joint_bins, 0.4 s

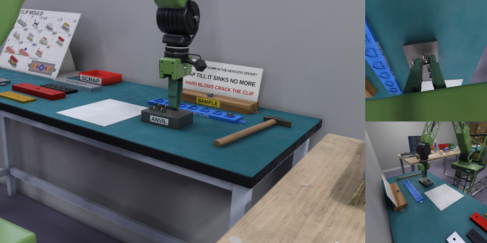R joints -1 36 113 0 31 85, 778 7 54, 0 0 -100, -100 -9 0, 19. Torso joints 555. Camera -125 -510 338, 84 46 -30, 49 -87 5

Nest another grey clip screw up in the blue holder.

134 137 104 128 142 29 42 128
